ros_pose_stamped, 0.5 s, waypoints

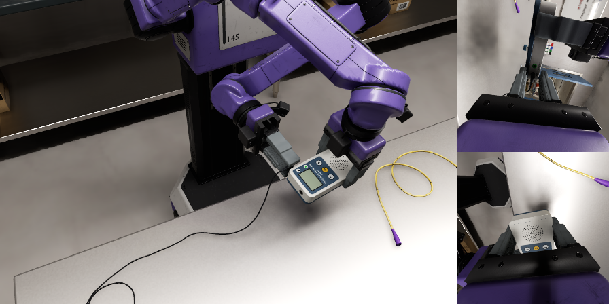R 557 -54 108, -17 -1 -99, 98 8 -17, 70. L 515 -140 115, 98 9 -16, 16 1 99, 28. Camera 902 -469 691, -60 31 -74, 46 89 -1
right_pose: {position: {x: 0.5566, y: -0.0537, z: 0.1080}, orientation: {x: -0.675, y: -0.733, z: 0.061, w: 0.057}}
right_gripper: {position: 0.0697}
left_pose: {position: {x: 0.5154, y: -0.1395, z: 0.1151}, orientation: {x: 0.518, y: 0.561, z: 0.479, w: 0.434}}
left_gripper: {position: 0.0277}

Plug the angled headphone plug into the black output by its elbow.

right_pose: {position: {x: 0.5569, y: -0.0560, z: 0.1074}, orientation: {x: -0.672, y: -0.736, z: 0.060, w: 0.053}}
right_gripper: {position: 0.0596}
left_pose: {position: {x: 0.4743, y: -0.1428, z: 0.1285}, orientation: {x: 0.518, y: 0.560, z: 0.479, w: 0.435}}
